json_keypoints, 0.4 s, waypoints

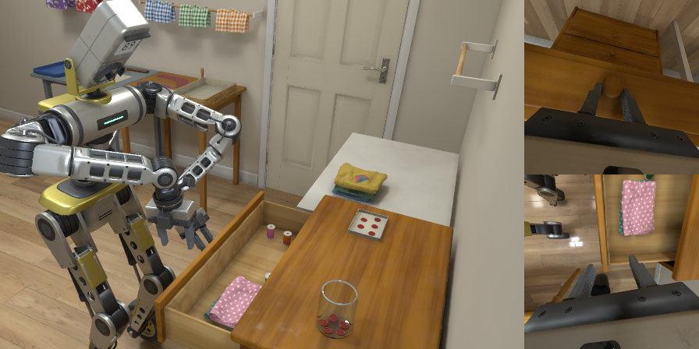R 482 -168 961, 5 13 -99, 96 26 9, 60. L 405 73 760, 63 5 -77, -8 100 0, 36. Base. Camera 1090 -874 1644, -42 78 -46, 87 49 5
{"right": {"points": [475.4, -183.1, 1080.3, 443.4, -178.4, 958.0, 520.5, -157.5, 964.9]}, "left": {"points": [329.2, 67.1, 852.5, 402.6, 101.5, 759.6, 407.4, 45.3, 759.7]}, "base": [0.0, 0.0, 0.000]}

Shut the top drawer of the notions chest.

{"right": {"points": [476.1, -182.9, 1080.0, 443.9, -178.2, 957.7, 521.1, -157.2, 964.6]}, "left": {"points": [492.9, 82.1, 851.5, 567.5, 114.5, 759.8, 572.0, 64.3, 759.6]}, "base": [0.1, 0.0, 0.000]}
